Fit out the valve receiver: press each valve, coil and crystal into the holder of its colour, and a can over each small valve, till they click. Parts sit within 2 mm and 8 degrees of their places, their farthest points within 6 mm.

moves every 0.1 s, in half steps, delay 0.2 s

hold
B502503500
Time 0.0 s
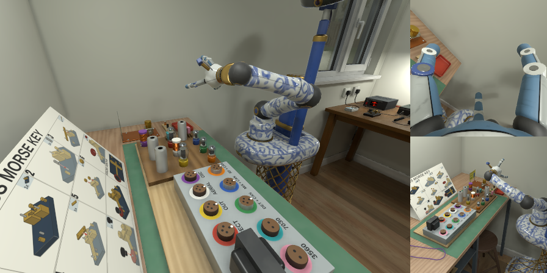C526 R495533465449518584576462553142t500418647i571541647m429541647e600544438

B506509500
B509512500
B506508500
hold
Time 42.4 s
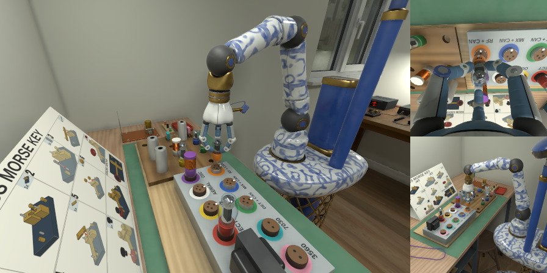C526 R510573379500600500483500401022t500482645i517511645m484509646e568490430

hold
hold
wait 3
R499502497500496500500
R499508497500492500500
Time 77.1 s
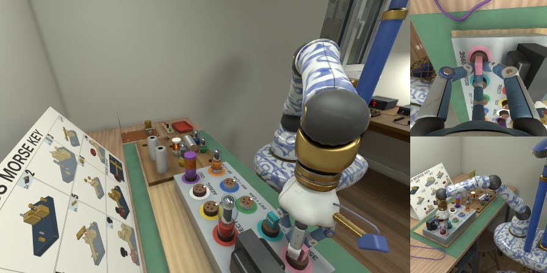C526 R545584311504600498401504510006t500488646i513507646m493503645e569509387

Rt502517491
R501508498t502517491
R501500498t502517491
R501496498t502517491m510494495
R501494498t502517491
R501494498t502517490m510494494
Rt502517490i481482485
Rt502517490
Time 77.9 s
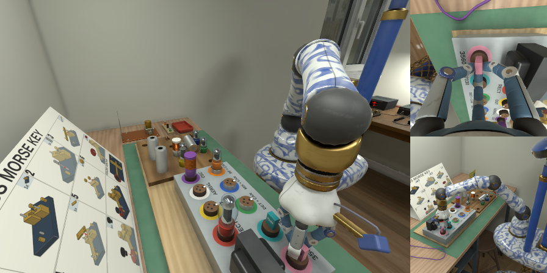C526 R545583311504600499401504510007t500487646i513507646m493503646e569509387

Rt502517490
Rt501513493i485488490m507496496
R503496499t500505498i495495497m502499499
R501498498t500499500i501500500m499500500
R501500498i501500500m499500500
Rt500498500i501500500m499501500
Rt500498500i502500500m498501500
Rt500494499i505502499m494504499
Ri506503500m491505500
Rt500497500i503502500m493504501
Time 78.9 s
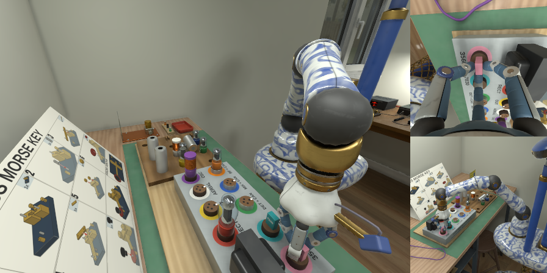C526 R545583310504600498401504510015t500483647i516509647m489506646e569509387

R499496502i499500500
R499478502500502500500
R499458506499504502500
R490446529488512505500
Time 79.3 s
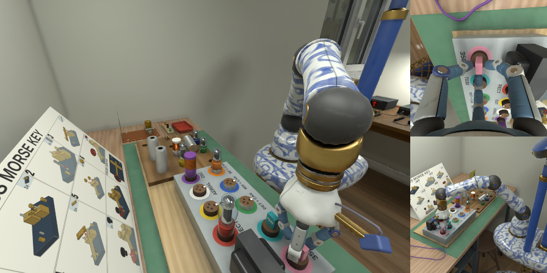C526 R545581310504600498401504511024t500480647i518510646m483510647e569509387

R478442554475522511500
R474450570465528517500
R474466575461532517500t500498500i502501500m498501500
R471474584465536513500t500492500i507504500m493504500
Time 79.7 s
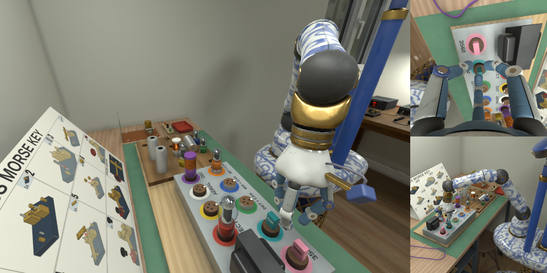C526 R541570320495598481403500525024t500480647i517510646m483510647e575495405

R466478593473540508500
R461484597484546500500
R460488599493550492500
R458490598500552488500
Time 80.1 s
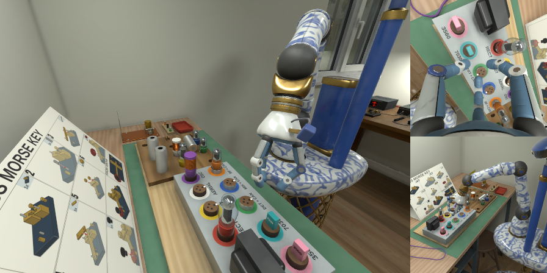C526 R533565340480591464416503554038t500472647i523513646m477513647e586486428

R457492600504554484500
R457496600508554482500
R455500599511556481500
R457500600511558481500
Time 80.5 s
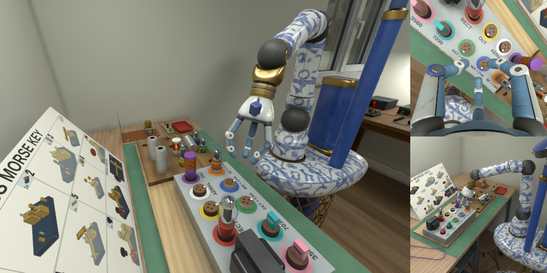C526 R524563361479594473444511582039t500472647i524514646m476514647e590485436

R456502602507560483500
R456506602505558487500
R458510598504554489500
R457512600503554490500
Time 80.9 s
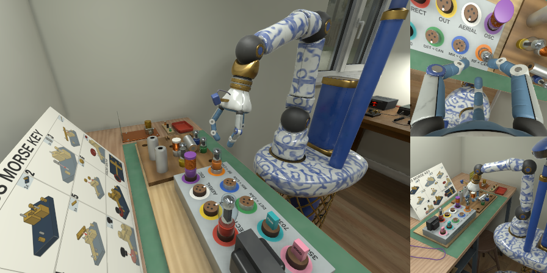C526 R514564384482597485486512598040t500472647i524514646m476514647e590485438

R457516600504552493500
R458520598506548490500
R457526595507544483500
R459534589507538479500
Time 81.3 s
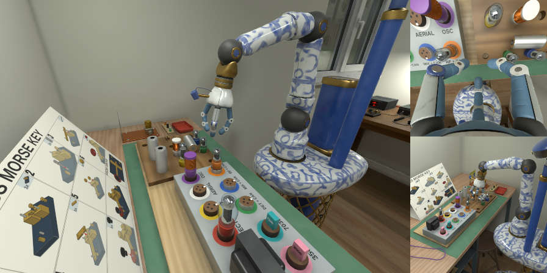C526 R505568406486599493525510596040t500472647i524514646m476514647e587486437

R464542581507532479500
R475542557505522487500
R487538532503514495500
R497524514
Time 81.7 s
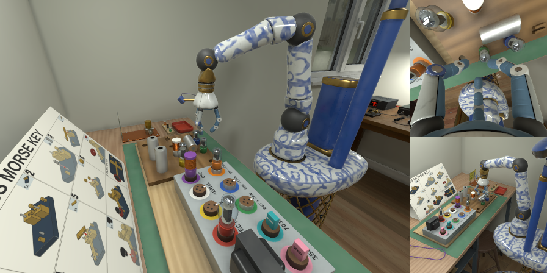C526 R497576423499600499549501587040t500472647i524514646m476514647e574488432

hold
hold
hold
hold
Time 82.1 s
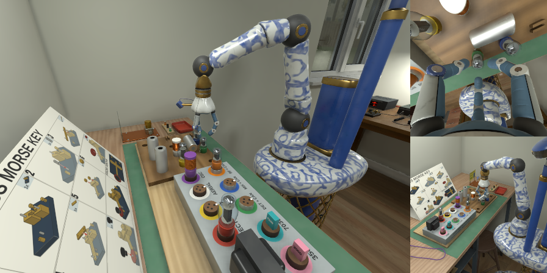C526 R497579425500600500551500586040t500472647i524514646m476514647e572489432

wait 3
R499518497
R500536496
R502542497
R503542499t500503500i498499500m503499500
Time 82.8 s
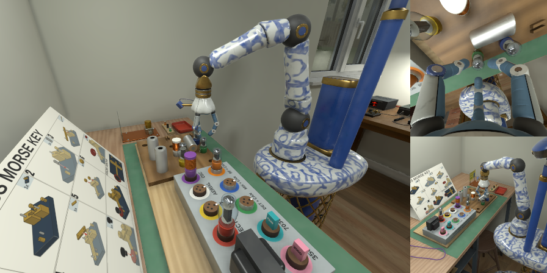C526 R497582424500600500551500586040t500472647i524514646m476514647e571489431

R502536501t500505500i496498500m505498500
R499524502t500505500m505497500
R500512500t500505500i496498500m505497500
Rt500505500i496498500m505497500
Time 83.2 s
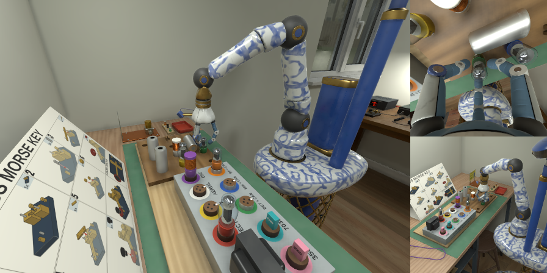C526 R497590424500600500551500586033t500476647i522513646m479512647e568490429

Rt500505500i496498500m505497500
Rt500501499i499499499m502499499
Rt500515492i481489489m519489488
Rt500528483i466480474m535480472
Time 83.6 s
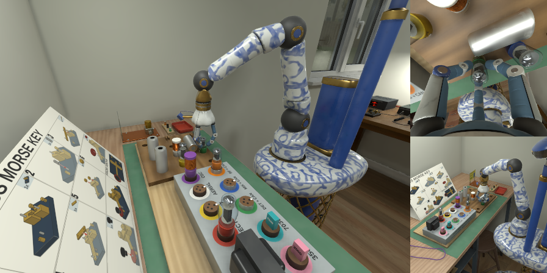C526 R497591424500600500551500586026t500480647i519511647m482510648e568490429

Rt500536475i458476461m542476459
hold
R500496500m541477461
R500478500500498500500
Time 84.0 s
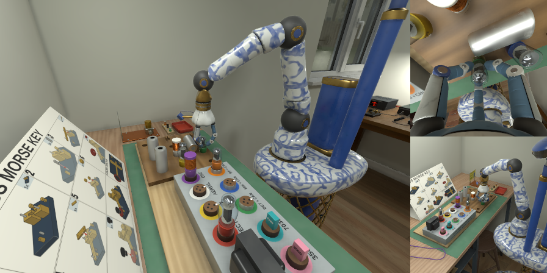C526 R497591424500600500551500586022t500482645i518510645m484509646e568490429

R500454500500492500500
R501428498500474500500
R502412492501456498500
R509410473499442497500
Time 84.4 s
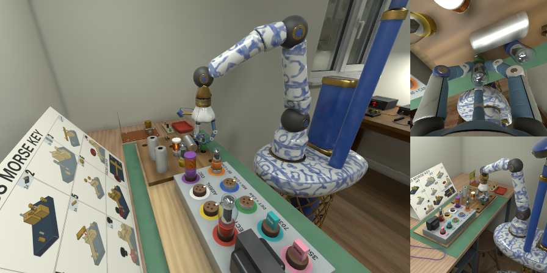C526 R497584424499600500546500589022t500482645i518511645m484509646e572489431

R515416453499432497500
R521430438501426498500
R526444430500424500500
R528458426499424497500
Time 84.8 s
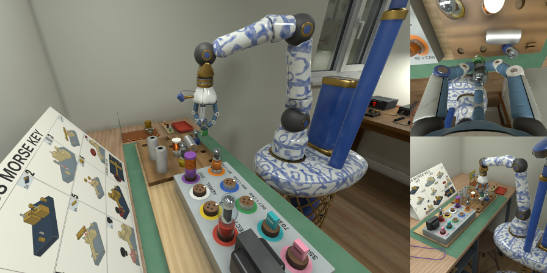C526 R500565417500600500502500600022t500482645i518511645m484509646e578487433

R525468427499426497500
R525476424499424497500
R525482427499424497500
R527484428499424497500
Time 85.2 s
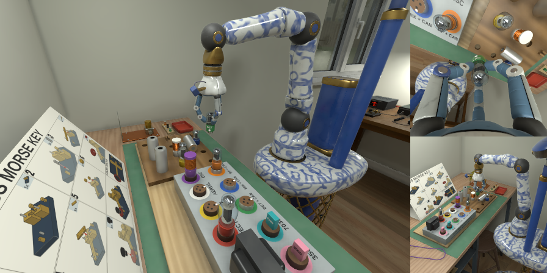C526 R506557401499600501446499584022t500482645i518511645m484509646e579487432

R526488430498426499500
R527494428498424499500
R526498425499424497500
R526502425499426497500
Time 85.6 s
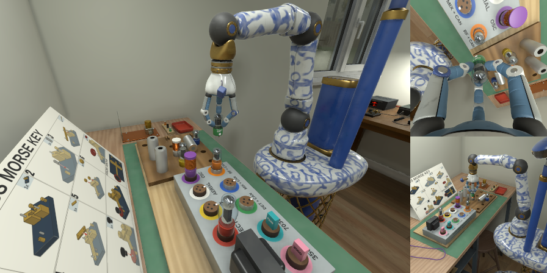C526 R512553385499600500408499540022t500482645i518511645m484509646e579487428

R527506423498426499500
R528510422498424499500
R529518420499424497500
R529528416498424499500e487516458
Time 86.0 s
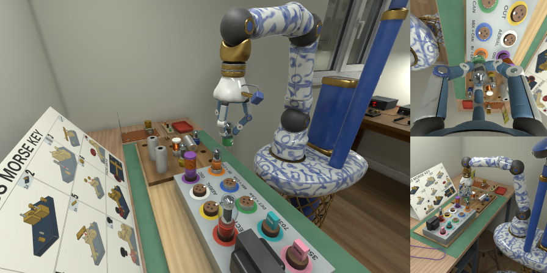C526 R518554368500600500401500483022t500482645i518511645m484509646e576489422

R531538417498428499500
R530554427498434499500t500533477
R522564441498442499500
R514560464498458499500
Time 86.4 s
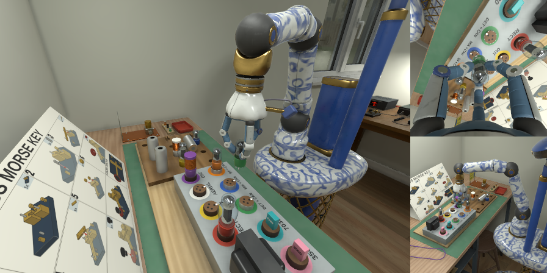C526 R525561350500600501426500433022t500482645i518511645m484509646e572493413

R506546485500476500500
R502528497500488500500
hold
hold
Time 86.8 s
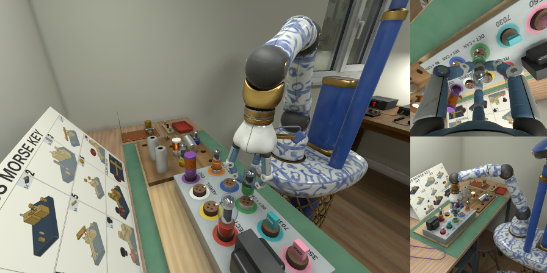C526 R527573343500600501447501415022t500482645i518511645m484509646e569495409

hold
hold
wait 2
R500502500500490500500
R501506498500480500500
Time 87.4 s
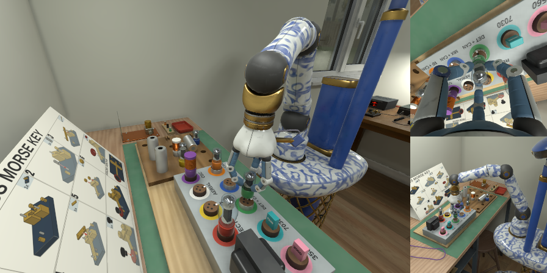C526 R527574343500600500447500415022t500482645i518511645m484509646e570495409

R501512498500486500500
R500516500
R500518500
R500514500i459476461m541478461
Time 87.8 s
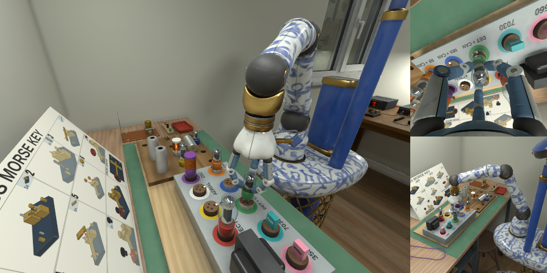C526 R528576342500600500455500411022t500482645i518511645m484509646e569496409

R501512503
hold
hold
R500504500
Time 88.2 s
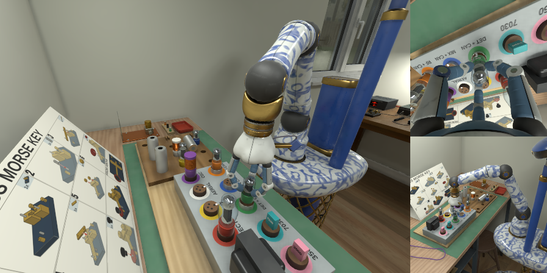C526 R528578342500600500455500411021t500482645i517511645m484509646e569496409

R500506500
R500512500
R500520500
R499526502
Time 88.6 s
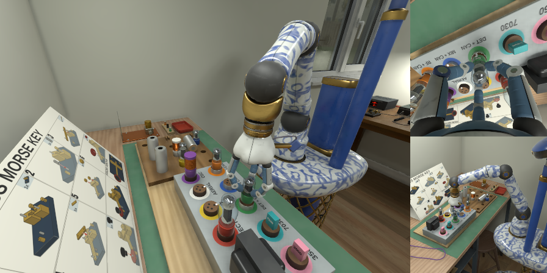C526 R528578342500600500455500411021t500483645i517511645m484509646e569496408

R500526500
R500526500t500534476i460476464m541477461
R498528499501498498500
R498528499
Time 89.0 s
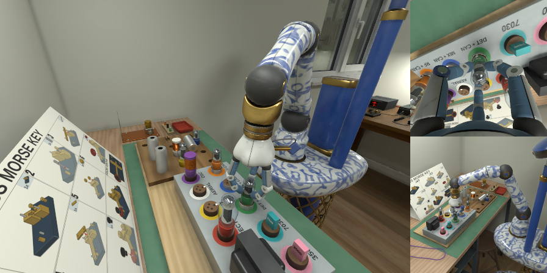C526 R528579343499600499455499411021t500482645i517511644m484509645e569496408

hold
hold
R498516499t500518490i477486486m524486485
R500506500t500501500i499500500m501500500
R500504500t500499500i500500501m500501500
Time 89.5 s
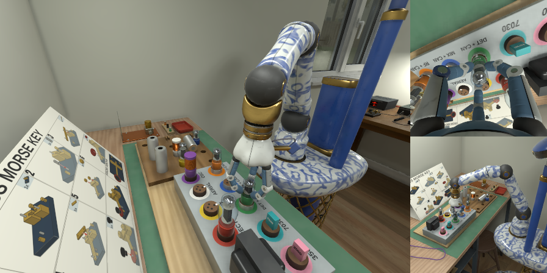C526 R528579342500600499456499410022t500482645i517511645m484509645e569496409

R500502500t500499500i500501500m500501500
Rt500499499i500500499m500500499
Rt500498499i501501499m499501499
hold
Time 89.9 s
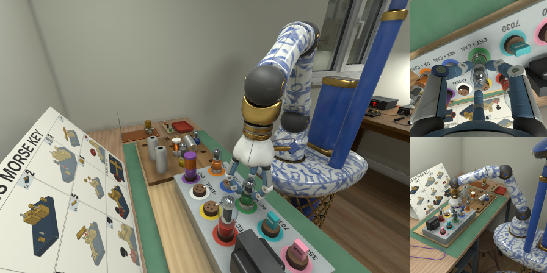C526 R528580342500600500456500410028t500479645i520513645m481510645e569496409

Rt500499500
R500496500
R500476500t500499501i500499501m498501501
R496454502499498502500t500498501i502500501m497502501
R484440521494492506500t500497501i502500501m497502501
R467434541486486513500t500497501
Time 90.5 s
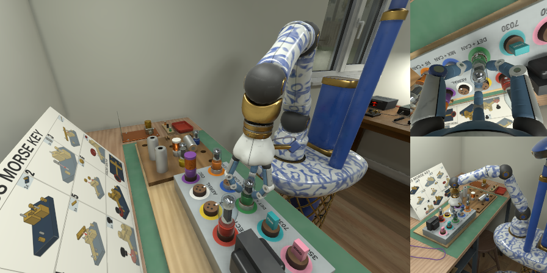C526 R527576342500600500456500410030t500477645i520513645m480511645e569495410

R457448560476482523500
R450470568470480533500t500496501i503501501m496502501
R444484574477478537500t500491500i508504500m492505500
R439490580486476536500t500492500
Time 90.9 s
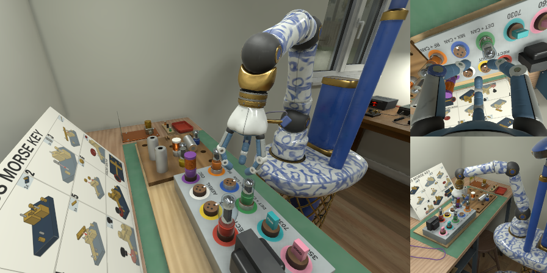C526 R520564352487598485468482407036t500474646i522513646m478513646e579488425

R433494582501476526500i505503500m495503500
R429500584512476519500
R428506583519476511500
R430508582524476502500
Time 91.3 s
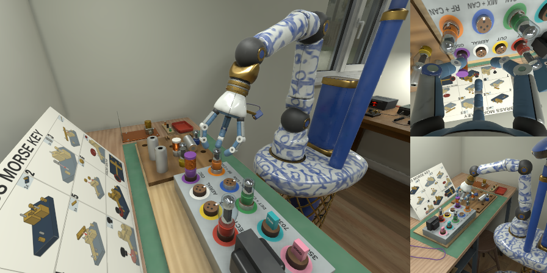C526 R505562369469591474491470405052t500466646i530517646m470517646e586486434

R434512575529480485500
R435518571533482470500
R435526566528482463500
R445532561521484463500
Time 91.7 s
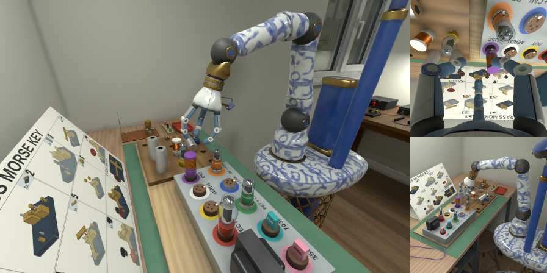C526 R490564387477596487507489401053t500465646i530517647m470517646e572489429

R460534546514490476500
R477534528507494488500
R491520511
hold
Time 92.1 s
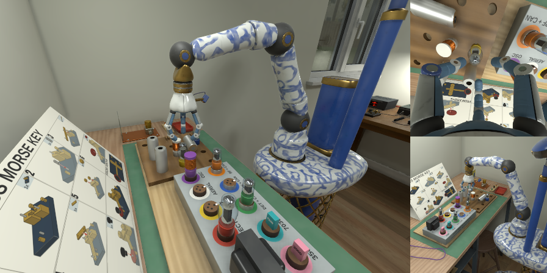C526 R480571399500600499516500401053t500465646i530517647m470517646e554497425

hold
hold
hold
hold
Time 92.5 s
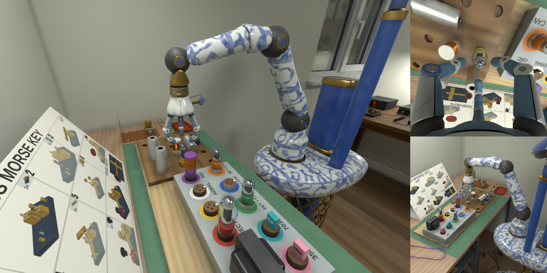C526 R479573399500600500517500401053t500465646i530517647m470517646e554497425

hold
R500508500500486500500
R503516499500472500500
R503524499500468500500
R503530499500470500500
R500536500500480500500
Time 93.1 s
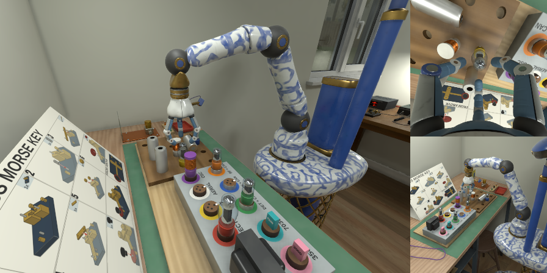C526 R479575399500600500530500405053t500465646i530517647m470517646e554497425

R500538500t500502500i498499500m502499500
R500530500t500504500i496498500m504498500
R500522500t500504500
R500510500t500504500i496497500m504498500
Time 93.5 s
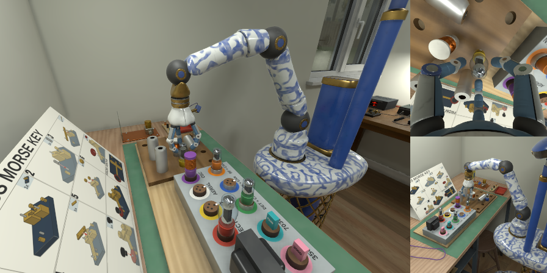C526 R479583399500600500541500409051t500467646i529517647m471517646e552498425

Rt500504500i496497500m504498500
Rt500504500i496497500m504498500
Rt500504500i496498500m504498500
Rt500504500i496498500m504497500
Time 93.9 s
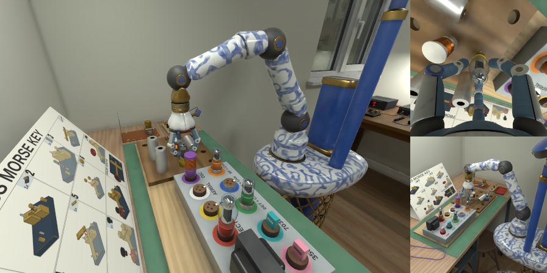C526 R479585399500600500541500409040t500472646i524514647m476514646e552498425

Rt500501500i498499499m501499499
Rt500514494i480489490m519489490
Rt500528485i465480475m535480476
R500496500t500537476i457476462m543476463
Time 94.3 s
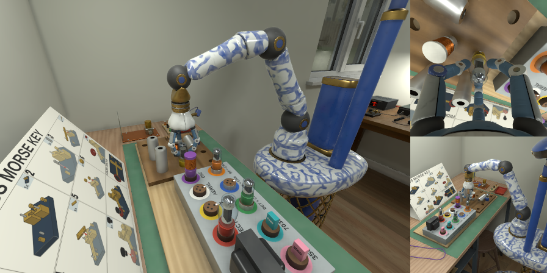C526 R479585399500600500541500409036t500474647i523513647m477513647e552498425

R500476500i458476463
R500452500500502500500t500535478
R500424500t500534479
R501406498500504500500
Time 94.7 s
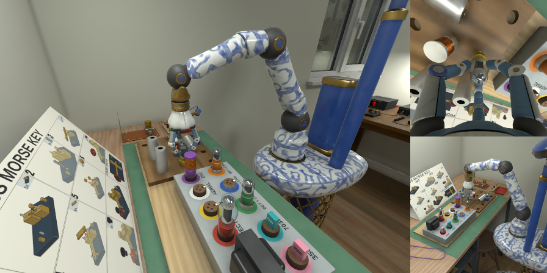C526 R479582399500600500541500409032t500477645i521512646m479512645e553498425

R507400483500506500500
R513402466500506500500
R521416443500508500500
R528432426500508500500
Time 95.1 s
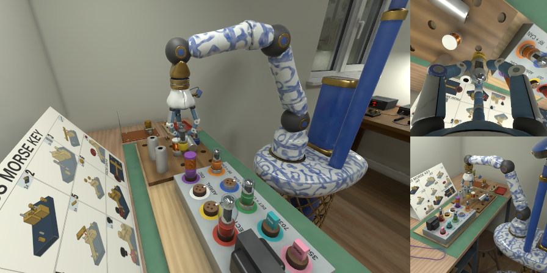C526 R480561397500600500537500407032t500477645i521512646m479512645e556496425

R535448414500508500500
R537464406500508500500
R539478403498508499500
R539492398498508499500
